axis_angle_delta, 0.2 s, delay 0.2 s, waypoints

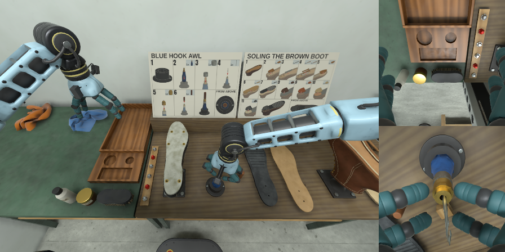R 368 -111 95, 0 0 -100, 44 90 0, 22, tips 19 -19 109, 19 19 109, -19 19 109, -19 -19 109. L 497 313 286, 0 0 -100, 0 -100 0, 112, tips 19 66 131, 19 -66 131, -19 -66 131, -19 66 131. Base. Camera 133 2 625, 67 1 -74, 2 -100 0

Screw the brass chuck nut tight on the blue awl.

right position: 0.0 -0.1 0.0; rotation: 0.00 -0.06 -1.00 0.1; gripper: 0.0; thumb: 0.0 0.5 -0.2; index: 0.0 -0.7 -0.3; middle: 0.0 -0.8 -0.3; ring: 0.0 0.7 -0.3
left position: 0.0 0.0 0.0; rotation: 0.47 -0.88 -0.06 0.1
base: 0.1 0.1 0.0
